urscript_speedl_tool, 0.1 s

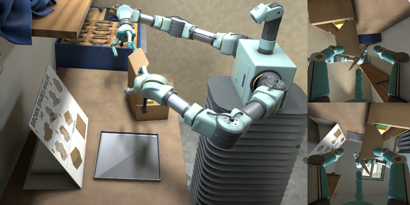R -71 725 1625, 9 48 -87, 96 -28 -6, 82, tips 0 -49 146, 42 25 147, -42 25 147. L 1 727 1328, -22 44 87, -86 33 -39, 82, tips 0 49 147, 42 -24 146, -43 -25 147. Base. Camera 1787, 4 52 85, 100 -8 0

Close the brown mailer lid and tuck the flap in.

speedl(in_tool([-0.014, 0.023, 0.051, 0.03, -0.07, 0.09]), a=5) # right
rq_move(109) # right
set_thumb([0.000, 0.000, 0.000]) # right
set_index([0.000, 0.000, 0.000]) # right
set_middle([0.000, 0.000, 0.000]) # right
speedl(in_tool([-0.018, -0.011, 0.063, 0.06, -0.04, -0.07]), a=5) # left
rq_move(109) # left
set_thumb([0.000, 0.000, 0.000]) # left
set_index([0.000, 0.000, 0.000]) # left
set_middle([0.000, 0.000, 0.000]) # left
set_base([0.000, 0.000, 0.00])
